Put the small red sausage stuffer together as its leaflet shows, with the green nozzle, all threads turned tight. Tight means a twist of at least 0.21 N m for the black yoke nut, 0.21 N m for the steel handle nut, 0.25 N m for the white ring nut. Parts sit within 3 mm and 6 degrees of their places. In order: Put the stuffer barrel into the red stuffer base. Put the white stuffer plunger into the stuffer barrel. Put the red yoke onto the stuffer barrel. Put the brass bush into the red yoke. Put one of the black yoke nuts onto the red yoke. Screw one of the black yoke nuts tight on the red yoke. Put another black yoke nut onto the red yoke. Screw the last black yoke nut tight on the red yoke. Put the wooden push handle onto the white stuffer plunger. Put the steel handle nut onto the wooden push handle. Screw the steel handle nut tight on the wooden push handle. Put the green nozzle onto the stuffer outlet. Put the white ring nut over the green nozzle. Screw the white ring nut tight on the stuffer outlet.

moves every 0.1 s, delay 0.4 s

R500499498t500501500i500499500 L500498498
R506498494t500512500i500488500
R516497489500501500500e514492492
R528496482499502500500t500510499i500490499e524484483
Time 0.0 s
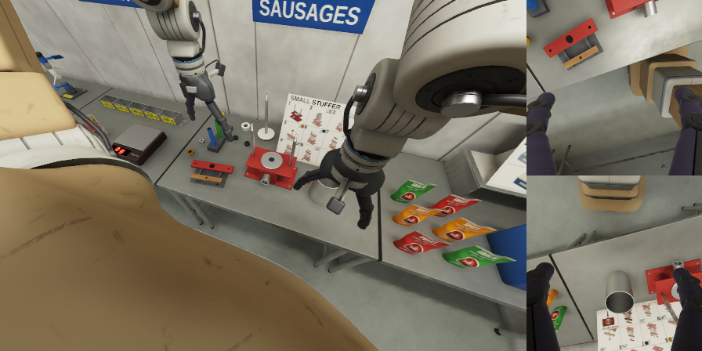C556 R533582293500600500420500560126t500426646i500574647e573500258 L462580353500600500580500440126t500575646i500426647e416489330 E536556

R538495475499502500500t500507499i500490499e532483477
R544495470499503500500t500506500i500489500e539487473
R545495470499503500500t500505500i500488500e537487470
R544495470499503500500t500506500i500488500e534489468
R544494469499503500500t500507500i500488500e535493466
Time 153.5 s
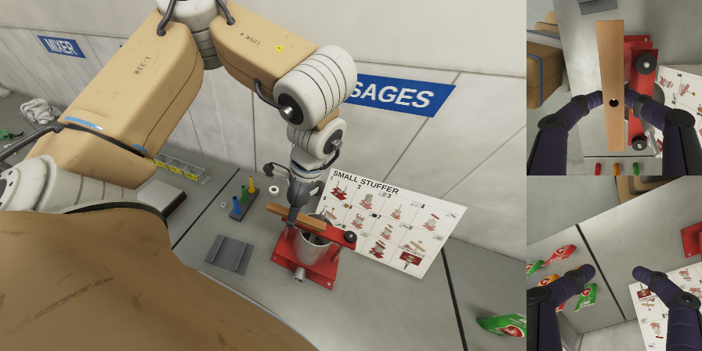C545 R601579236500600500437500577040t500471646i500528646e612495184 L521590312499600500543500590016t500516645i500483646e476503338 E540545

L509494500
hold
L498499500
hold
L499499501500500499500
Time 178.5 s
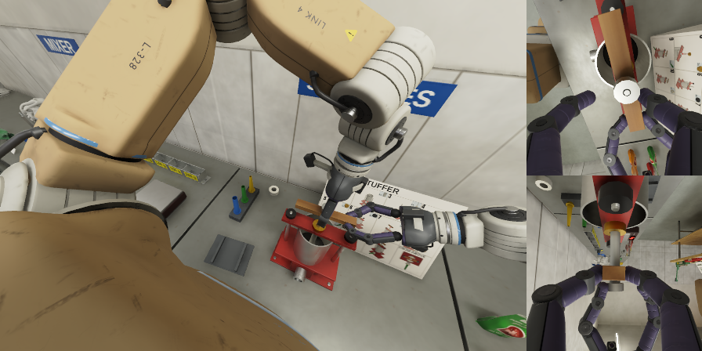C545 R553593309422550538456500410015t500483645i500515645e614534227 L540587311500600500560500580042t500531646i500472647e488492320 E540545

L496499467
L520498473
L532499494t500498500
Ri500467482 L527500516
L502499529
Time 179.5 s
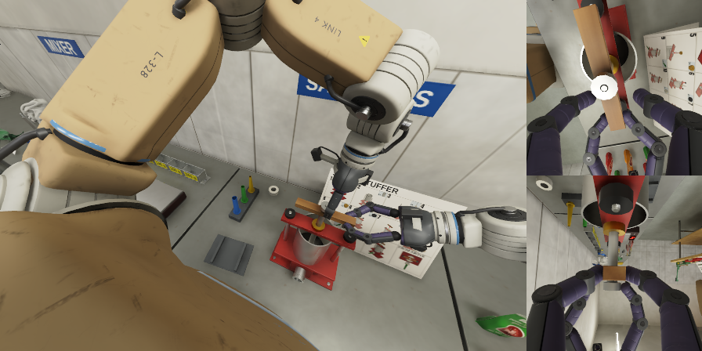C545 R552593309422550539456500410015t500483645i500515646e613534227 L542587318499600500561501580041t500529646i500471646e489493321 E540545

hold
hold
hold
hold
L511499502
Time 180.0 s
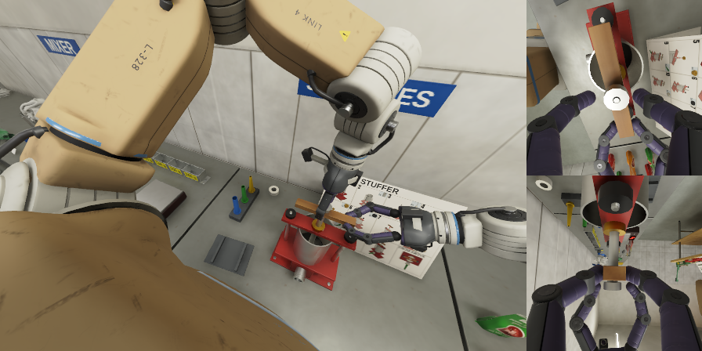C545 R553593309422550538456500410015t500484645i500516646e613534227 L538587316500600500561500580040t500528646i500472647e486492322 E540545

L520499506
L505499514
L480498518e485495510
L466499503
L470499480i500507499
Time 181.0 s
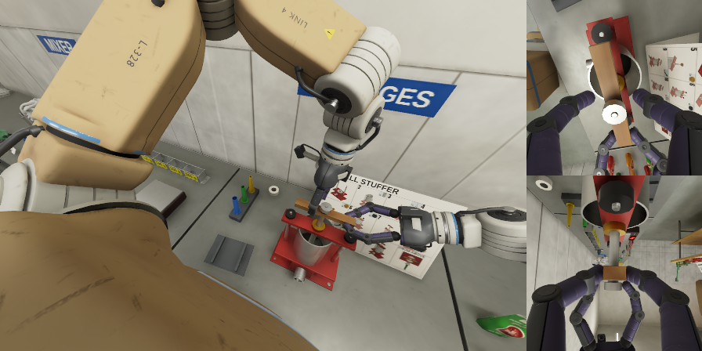C545 R553593309422550538456500410015t500484645i500516646e614534226 L534587317500600500561500580040t500528646i500472647e483491324 E540545

L477499526
L465499505e477492513
L472499480e485491503
L496499467
L520498472
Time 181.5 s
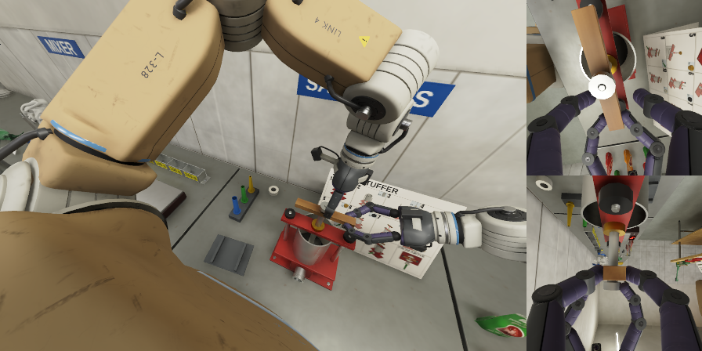C545 R552593309422550538456500410015t500484645i500516646e613534227 L542587318499600500561501580042t500529646i500471647e489494321 E540545

L531499495
L526500517t500495499
L501499530
L477499526
L466499505
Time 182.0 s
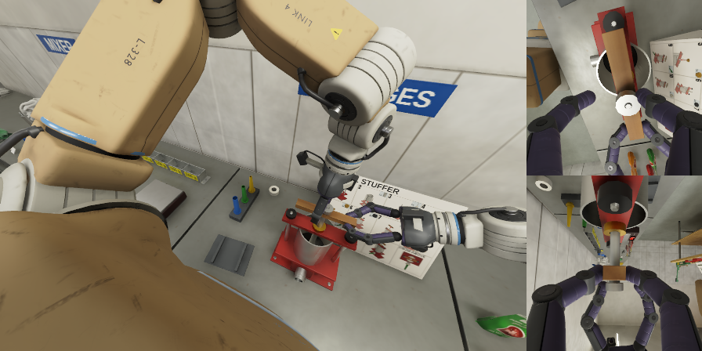C545 R553593309422550538456500410015t500484645i500516646e614534226 L537587312500600501560499580045t500533647i500472647e487491321 E540545

L471499481e485491504
L496498468
L520498471
L531499495
L526500517
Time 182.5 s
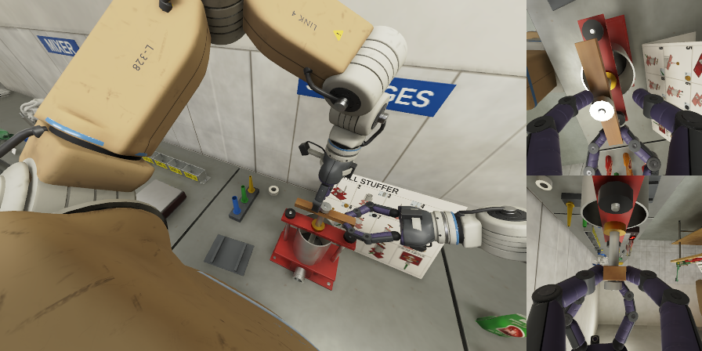C545 R552593309422550538456500410015t500484645i500516646e614534227 L536587320500600500560500580041t500528646i500470647e484492324 E540545

L501499530
L477499526
L465499504
L471499481i500506499
L496499468i500502499e506496491
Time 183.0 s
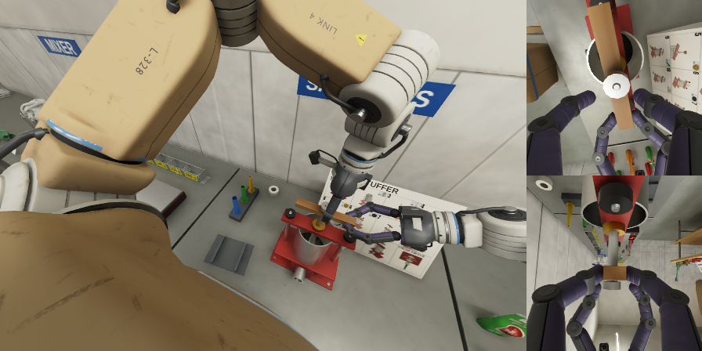C545 R553593309422550538456500410015t500484645i500516646e613534227 L542587315500600500561500580040t500529646i500472647e490493320 E540545

L521499473
L532499495
L526499517i500499500
L502499530
L477499526
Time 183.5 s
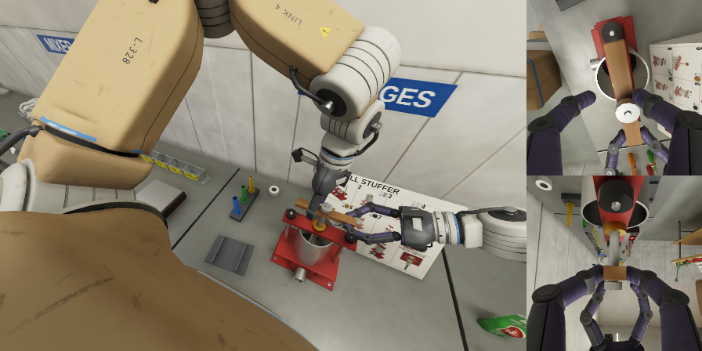C545 R553593309422550538456500410015t500484645i500516646e614534226 L534587314501600500560499580040t500529646i500472647e484490323 E540545

L465499504i500502500
L471499481i500506500
L496499468i500502500e506496491
L520498472
L532499495
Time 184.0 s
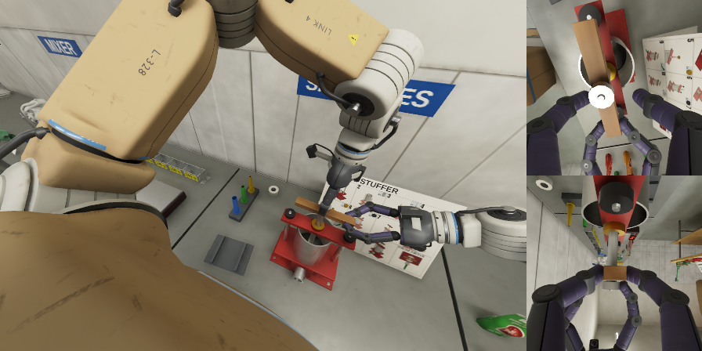C545 R552593309422550539456500410015t500484645i500516646e613534227 L539587320500600500561500580045t500528646i500467647e486493323 E540545

L527500517
L502499530
L479499526
L478499507
L491499486i500506499
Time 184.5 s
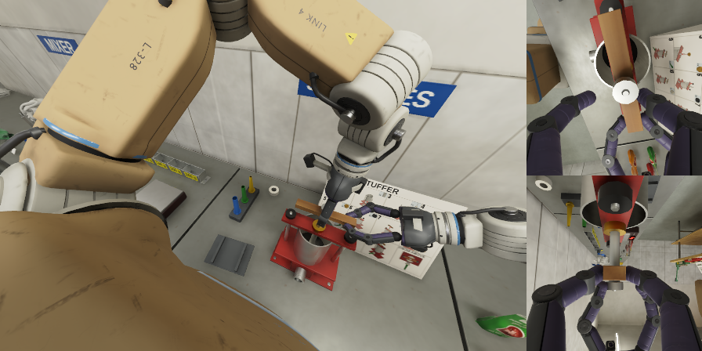C545 R553593309422550538456500410015t500484645i500516646e614534227 L540587312500600500561500580042t500530646i500472647e489492320 E540545

L500499482
L501498490i500501500
hold
hold
L511499501
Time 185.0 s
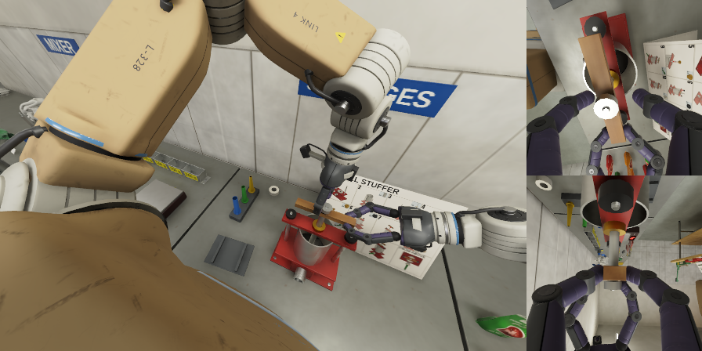C545 R553593309422550538456500410015t500484645i500516646e614534226 L538588318500600500561500580040t500528646i500471647e487492322 E540545

R499499499 L520499504
L505499511
R500499499 L480498516e485495510
L466498503
L470499482i500506499
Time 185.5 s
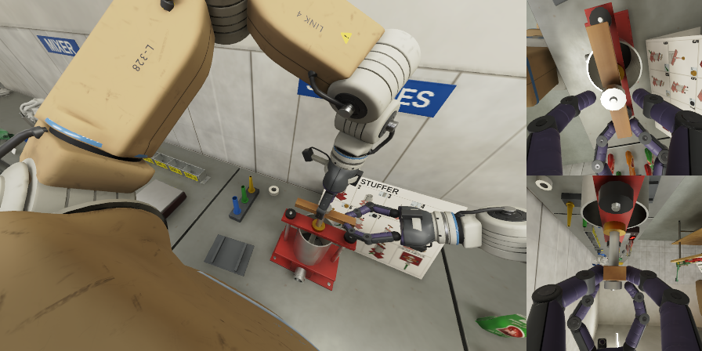C545 R553593309422550538456500410015t500484645i500516646e614534227 L540587316500600500561500580040t500528646i500472646e488492321 E540545

R499498499 L495499468i500502500
L520499472
L532499494
L527499517
R498499500 L502499531
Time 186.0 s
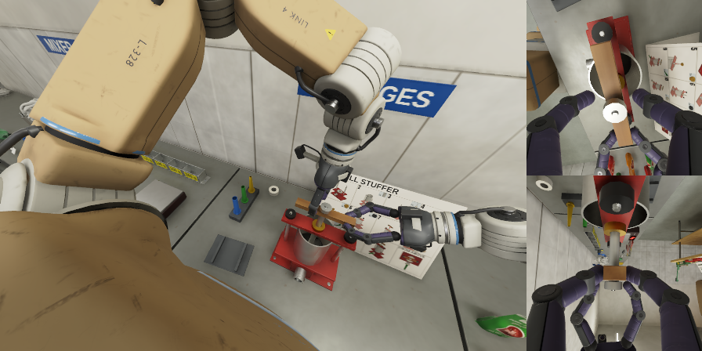C545 R553593309422550538456500410015t500484645i500516646e614534226 L534587317501600500561500580040t500528646i500472647e483490323 E540545

L476499526
L465499504e477491512
L471499481i500506499
L496499468
L520499473i500501500
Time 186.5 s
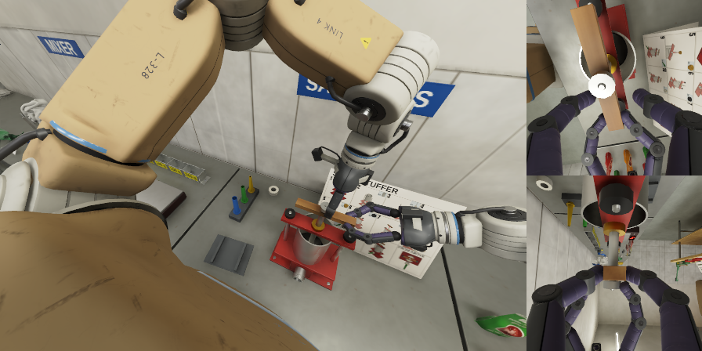C545 R553593309422550538456500410015t500484645i500516646e613534227 L543587318500600500561501579042t500528646i500470647e489493320 E540545

L532499495
L526499516
L502499530
L477499526
L465499504e477491513
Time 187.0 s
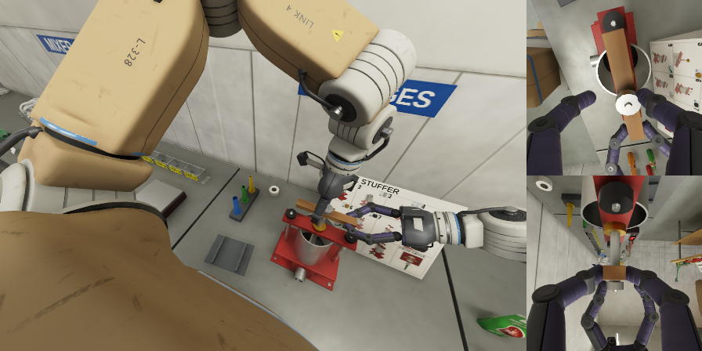C545 R553593309422550538456500410015t500484645i500516646e614534226 L537587312501600501560499580045t500534647i500472647e487490320 E540545

L472499480
L496499468
L520499473
L532499495
L527499516
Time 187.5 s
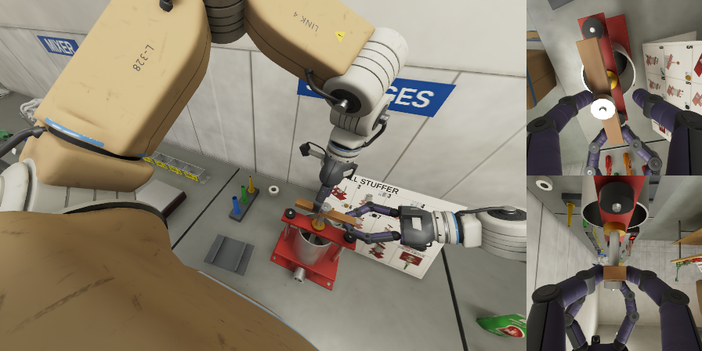C545 R553593309422550538456500410015t500484645i500516646e614534227 L536587320500600500560500580041t500528646i500471647e484491323 E540545

L502499530
L477499526
L465499504e477491512
L471499480i500506499
L496498468i500502499
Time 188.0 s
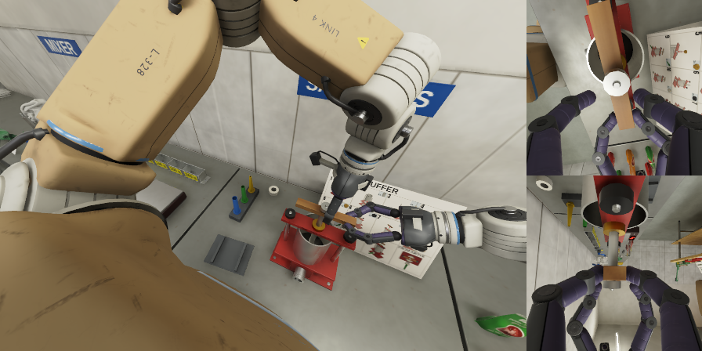C545 R553593309422550538456500410015t500484645i500516646e613534227 L543587315499600500560500580040t500529646i500472647e490493319 E540545

L521498473
L532499495
L527500516i500499500
L502499530
L477499526
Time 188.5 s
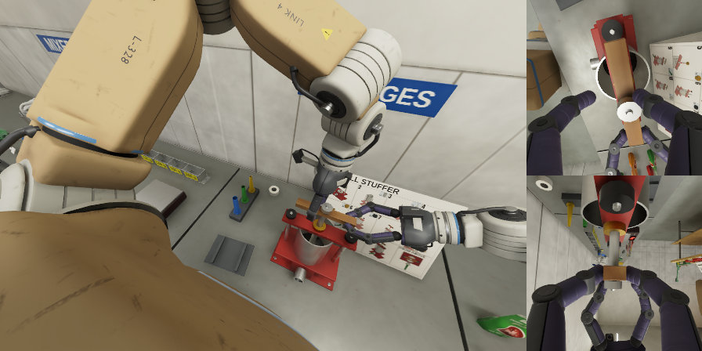C545 R553593309422550538456500410015t500484645i500516646e614534226 L534587314501600501560499580040t500529646i500472647e484490322 E540545

L465499504
L471499480i500506499e485491504
L496498467i500502500e506495490
L518498472
L519499493
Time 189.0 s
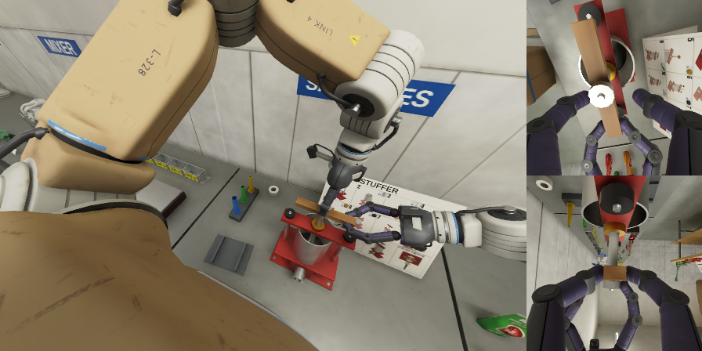C545 R553593309422550538456500410015t500484645i500516646e613534227 L539587320500600500561500580045t500528646i500467647e487492322 E540545

L507500512
L497499516t500496499
L496499508
Lt500500501
Lt500501500
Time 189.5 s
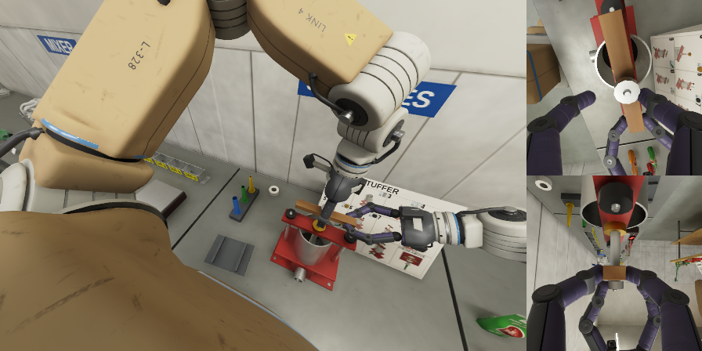C545 R553593309422550538456500410015t500484645i500516646e613534227 L538588312500600500561500580043t500531646i500472646e488491320 E540545

Lt500501500
hold
hold
L499498499
hold
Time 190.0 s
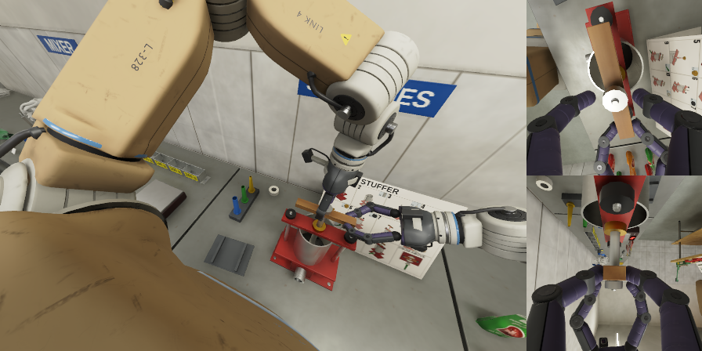C545 R553593309422550538456500410015t500484645i500516646e614534227 L538588316500600500561500580040t500528646i500472646e487491321 E540545

hold
L499499500
hold
L499499499500491500500t500499500
L499499499500475500500
L499499499500462500500
L498499499500456500500
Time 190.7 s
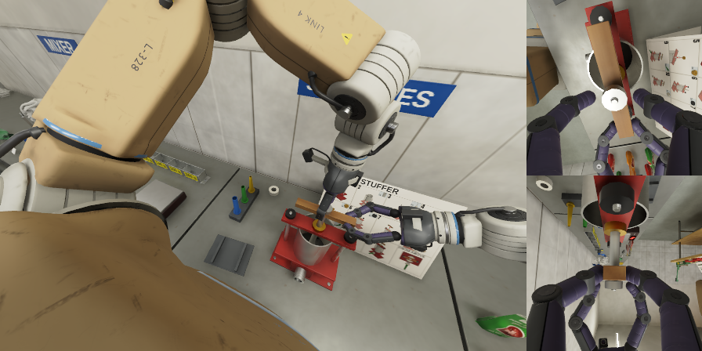C545 R553593309422550538456500410015t500484645i500516646e614534227 L538588316500600500561500580040t500529646i500472646e487491321 E540545

L498499499500456500500e502507505
L499499499500457500500
L499499499500466500500
L499499499500481500500
hold
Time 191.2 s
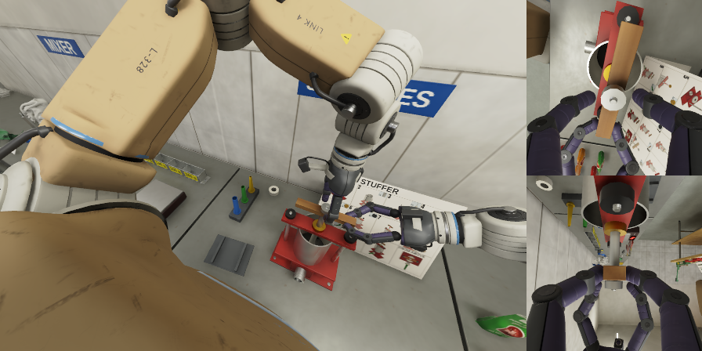C545 R553593309422550538456500410015t500484645i500516646e613534227 L538588316500600500511500599040t500528646i500472647e487494323 E540545

hold
L498499498500500500500t500494500i500506500
Lt500488500i500512500
Lt500489500i500512500
L499499499500499500500t500497499i500505499
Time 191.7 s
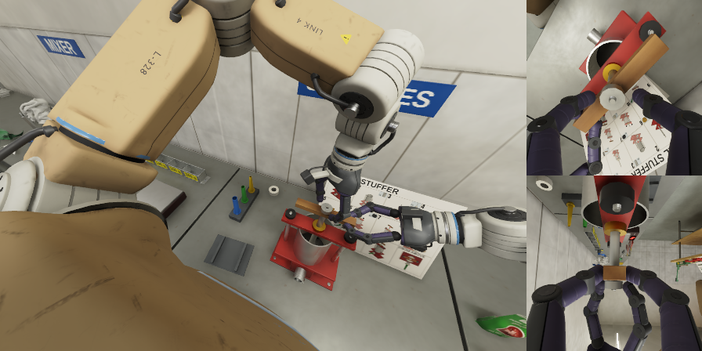C545 R553593309422550538456500410015t500484645i500516646e614534227 L539588316500600500472500596040t500528646i500472647e487496325 E540545

Lt500491496i500516494
Lt500481491i500529486
L499499499t500476488i500535481
hold
Lt500476488i500535481
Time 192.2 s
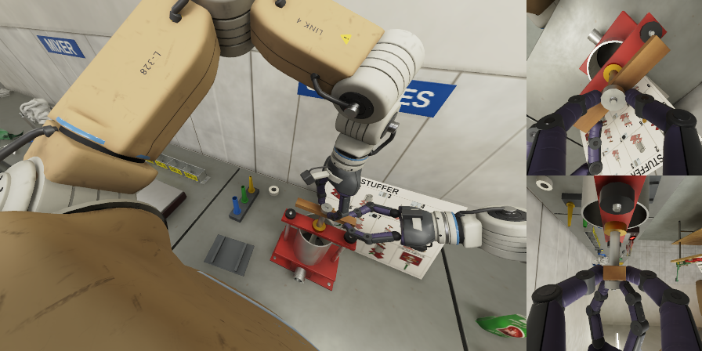C545 R553593309422550538456500410015t500484645i500516646e614534227 L539588316500600500471500596023t500519646i500480647e487496325 E540545

Lt500476489
L499498499500502500500
L499498499500509500500
L499498499500517500500
L498498499500521500500
L498498499500522500500
L498498499500522499500
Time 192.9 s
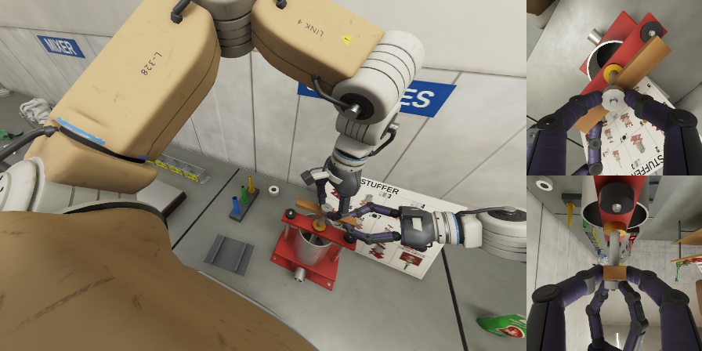C545 R553593309422550538456500410015t500484645i500516646e614534227 L539588316499600500473500596020t500518645i500482646e487496325 E540545

L499498498500522499500
L499499499500522500500e502496494
L499499498500521500500
Rt500522489i500465480 L498498498500516500500
L498498498500511500500
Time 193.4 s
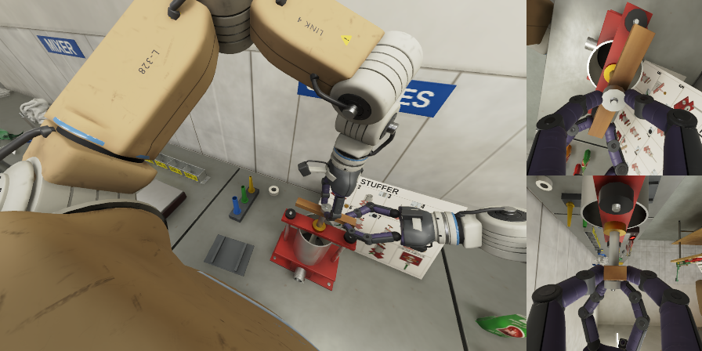C545 R553593309422550538456500410015t500484644i500516646e614534227 L539588316500600500509500600020t500518645i500482646e487495324 E540545

R499499499 L499499499500499500500
L499499499
hold
hold
hold
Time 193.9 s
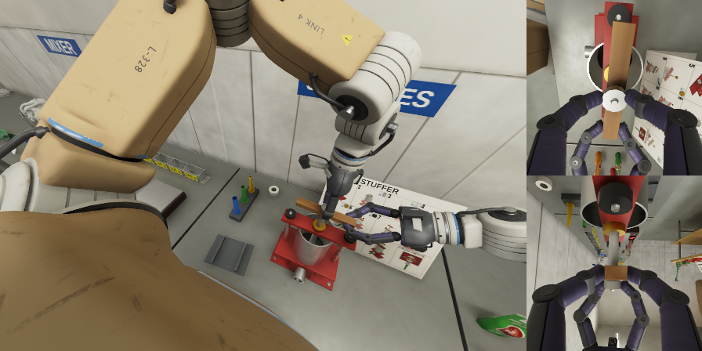C545 R553593309422550538456500410015t500484644i500516646e614534227 L538588316500600500535500594020t500518645i500482646e487493322 E540545

L499499499500507500500
L499499499500512500500
L499499499500510500500
hold
hold
hold
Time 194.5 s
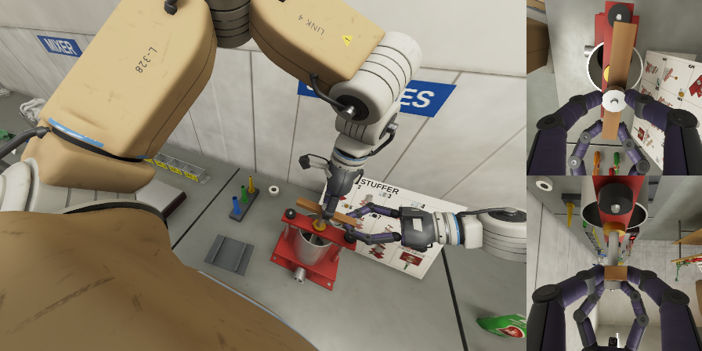C545 R553593309422550539455500411015t500484644i500516646e614534226 L539588316500600500536500593020t500518645i500482646e487493322 E540545

L499499499
hold
hold
hold
Lt500479490i500531485
Lt500490496i500515494
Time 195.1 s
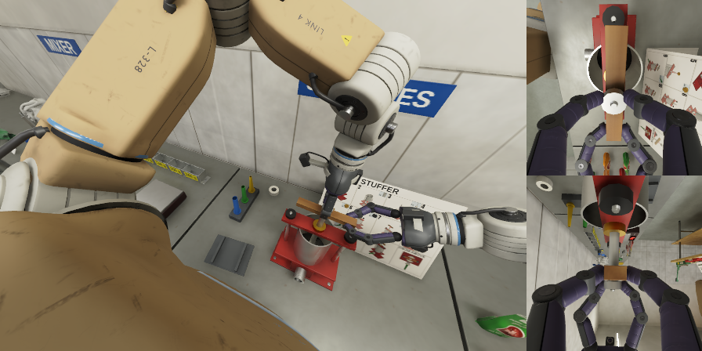C545 R553593309422550538455500410015t500484644i500516646e614534226 L538588316500600500542500591018t500517645i500483646e487493322 E540545

Lt500501500i500499500
Lt500503500i500498500
Lt500504500i500496500
Lt500508500i500493500
Lt500509500i500492500
Lt500505501i500495501
hold
L499498499500493500500
L499498498500483500500
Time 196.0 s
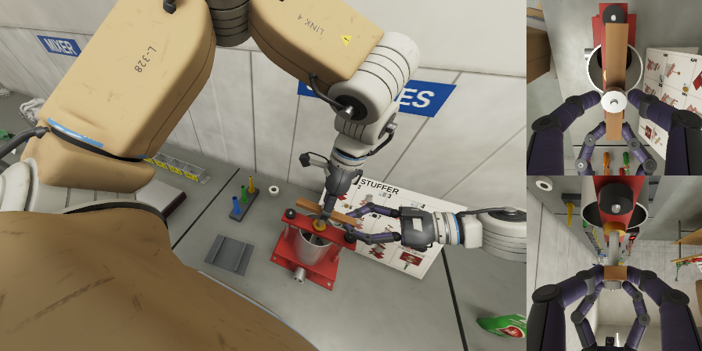C545 R553593309422550538456500410015t500484644i500516646e614534227 L538588316500600500542500591032t500525645i500476646e487493322 E540545

L500499498500483500500
hold
L499499499
hold
Lt500497500i500503500
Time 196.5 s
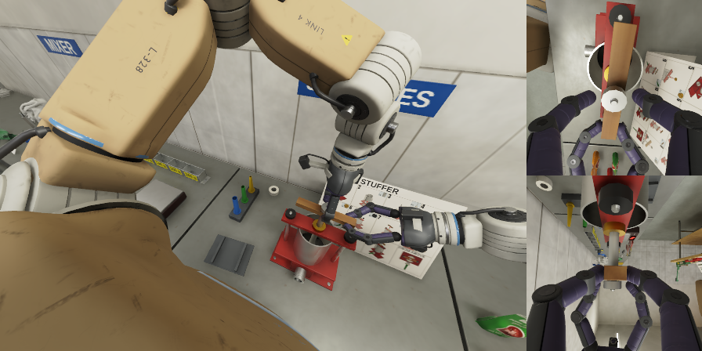C545 R553593309422550538455500410015t500484644i500516646e614534227 L538588316500600500528500596039t500528646i500472647e487493323 E540545

Lt500487500i500513500
L499498499500499499500
Lt500494498i500509497
Lt500487494i500520491
Lt500479489i500531483
Lt500476488i500534482
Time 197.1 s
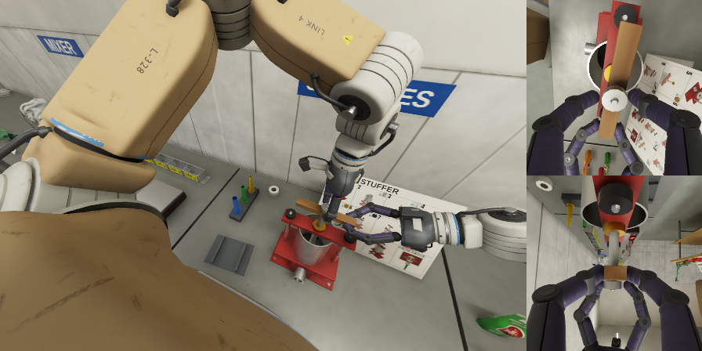C545 R553593309422550538456500410015t500484644i500516646e614534227 L539588316500600500525500597025t500520647i500479647e487494323 E540545

Lt500476488i500534482
Lt500475488i500535481
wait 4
L499497499
L498496499
hold
hold
L499497499500508500500
L499497499500516500500
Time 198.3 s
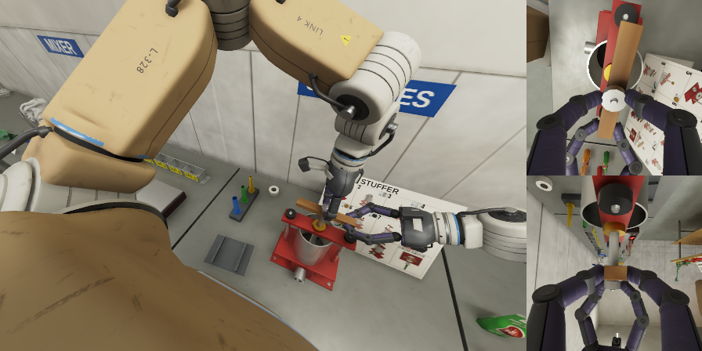C545 R553593309422550538456500410015t500484644i500516646e614534226 L539588316500600500524500597020t500518645i500482646e487494323 E540545

L499497499500520500500
R499498500t500521490 L498497499500519500500
L499497498500516500500
L500497498500511499500
L500497498500508499500
